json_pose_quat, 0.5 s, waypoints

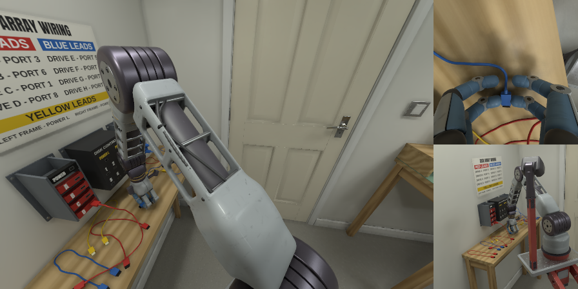R 839 72 826, 0 1 -100, -96 -29 0, 19, tips 19 -18 131, 18 18 131, -18 15 129, -18 -15 130. Base. Camera 276 132 1414, 65 -56 -51, -65 -76 0
{"arm": {"position": [0.839, 0.072, 0.826], "rotation": [0.001, -0.802, 0.597, 0.004], "gripper": 0.019, "thumb": [0.019, -0.018, 0.131], "index": [0.018, 0.018, 0.131], "middle": [-0.018, 0.015, 0.129], "ring": [-0.018, -0.015, 0.130]}, "base": [0.000, 0.000, 0.000]}

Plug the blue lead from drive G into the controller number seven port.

{"arm": {"position": [0.840, 0.070, 0.819], "rotation": [0.001, -0.798, 0.602, 0.001], "thumb": [0.019, -0.017, 0.131], "index": [0.018, 0.017, 0.131], "middle": [-0.018, 0.016, 0.129], "ring": [-0.018, -0.016, 0.130]}}
